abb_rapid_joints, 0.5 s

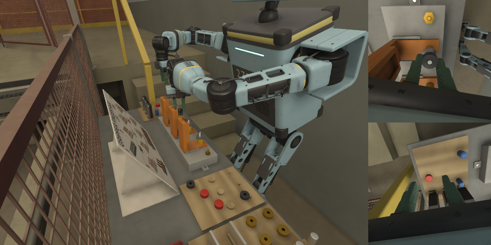R joints 117 84 -99 120 92 -91 35, 361 -425 161, -1 0 -100, -1 100 0, 47. L joints 91 -14 -82 75 73 -97 163, 378 -161 99, -1 1 -100, -97 24 1, 27. Torso joints 483. Base. Camera 683 643 546, -32 -79 -52, -92 40 -4
T_ROB_R: MoveAbsJ [116.7,84.2,-99.3,119.9,92.1,-91.0,35.3], vmax, fine, tool0;
T_ROB_R: g_MoveTo 46.6;
T_ROB_L: MoveAbsJ [90.6,-14.2,-82.3,75.4,73.4,-97.5,163.4], vmax, fine, tool0;
T_ROB_L: g_MoveTo 26.9;
Set_torso [482.9];
Set_base [0.0,0.0,0.0];

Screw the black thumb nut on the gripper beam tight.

T_ROB_R: MoveAbsJ [116.8,84.3,-99.2,120.0,92.2,-91.1,35.4], vmax, fine, tool0;
T_ROB_L: MoveAbsJ [93.3,-14.0,-85.0,75.5,76.6,-94.9,114.0], vmax, fine, tool0;
T_ROB_L: g_MoveTo 0.0;
Set_base [0.0,0.2,0.0];
